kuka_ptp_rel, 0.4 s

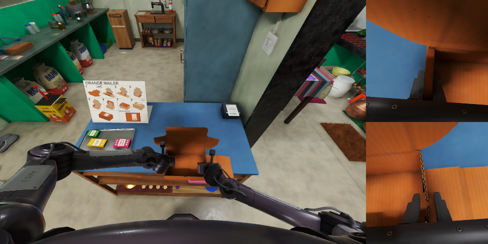R joints 10 40 -65 103 15 -57 60, 435 -131 839, 57 -1 -82, -3 -100 0, 24. L joints 55 33 -105 92 -26 -52 123, 473 96 827, 51 0 -86, -2 -100 -2, 9. Torso joints 871. Base. Head 0 50. Camera 132 0 1577, 64 0 -77, 0 -100 0

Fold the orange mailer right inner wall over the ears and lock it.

R: PTP_REL {A1 -3.05, A2 10.88, A3 -1.46, A4 15.03, A5 7.25, A6 -1.60, A7 -1.72}
R: GRIP(59.9)
L: PTP_REL {A1 -0.01, A2 0.03, A3 -0.11, A4 0.03, A5 0.34, A6 -0.06, A7 -0.02}
L: GRIP(0.0)
SET_base({forward 0.2, left 0.0, turn_left 0.04})
